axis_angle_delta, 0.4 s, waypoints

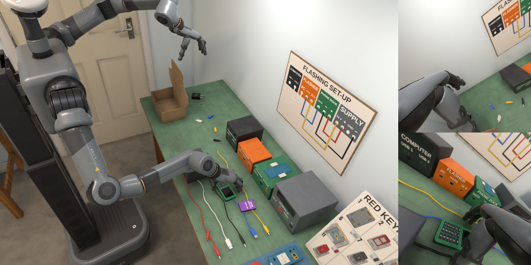R 521 -473 25, 0 -1 -100, 95 -31 0, 84, tips 17 -4 123, 28 96 124, 6 97 125, -17 97 121. L 613 -32 410, 0 0 -100, -100 0 0, 96, tips 17 13 122, 29 -106 123, 6 -107 125, -18 -107 121. Base. Camera 83 -1023 990, 36 63 -68, 87 -50 0

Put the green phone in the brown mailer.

right position: 0.0 0.0 -1.2; gripper: 8.4; thumb: 0.0 0.0 0.0; middle: 0.0 0.0 0.0; ring: 0.0 0.0 0.0
left position: 0.0 0.0 0.0
base: 0.0 0.0 0.0
